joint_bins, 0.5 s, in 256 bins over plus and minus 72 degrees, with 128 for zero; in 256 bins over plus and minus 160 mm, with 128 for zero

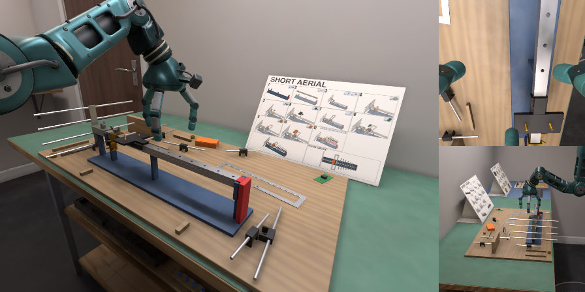R joints -12 -4 123 -24 -87 -143, 392 25 152, 0 3 -100, -87 50 2, 106, tips 0 -65 153, 51 29 153, -53 31 153. Torso joints 797. Base. Camera 40 -362 315, 78 50 -38, 56 -83 5

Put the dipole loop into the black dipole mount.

142 139 114 136 134 121 119 128 138 128 116 121 119 140 121 122 128 128 128 128
